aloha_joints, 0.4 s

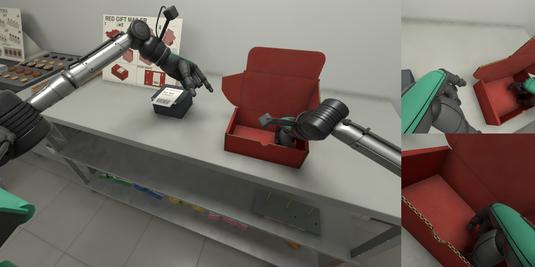R joints 67 31 -71 97 40 -70 49, 558 -32 897, 0 1 -100, 97 26 0, 25, tips 14 19 124, 15 75 125, 6 43 74, -10 40 66, -21 39 60. L joints 73 54 -54 76 106 -73 34, 572 218 1037, -34 -72 -61, -92 11 38, 71, tips 15 13 123, 15 -103 125, 6 -43 75, -10 -40 66, -21 -39 60. Torso joints 265. Base. Head 22 38. Camera 122 32 1323, 66 29 -69, 37 -93 -4
[1.266, 0.939, -0.949, 1.331, 1.853, -1.277, 0.589, 0.74, 0.015, 0.013, 0.123, 0.015, -0.103, 0.125, 0.006, -0.043, 0.075, -0.010, -0.040, 0.066, -0.021, -0.039, 0.060, 1.178, 0.538, -1.232, 1.688, 0.690, -1.226, 0.855, 0.26, 0.014, 0.019, 0.124, 0.015, 0.075, 0.125, 0.006, 0.043, 0.074, -0.010, 0.040, 0.066, -0.021, 0.039, 0.060, 0.265, 0.000, 0.000, 0.000, 0.383, 0.665]

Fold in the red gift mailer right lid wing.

[1.226, 0.914, -0.956, 1.356, 1.803, -1.107, 0.853, 0.74, 0.015, 0.013, 0.123, 0.015, -0.106, 0.124, 0.006, -0.043, 0.075, -0.010, -0.040, 0.066, -0.021, -0.039, 0.060, 1.165, 0.539, -1.241, 1.685, 0.671, -1.210, 0.863, 0.27, 0.015, 0.019, 0.125, 0.015, 0.075, 0.125, 0.006, 0.043, 0.074, -0.010, 0.041, 0.066, -0.021, 0.039, 0.060, 0.264, 0.000, 0.000, 0.000, 0.382, 0.665]
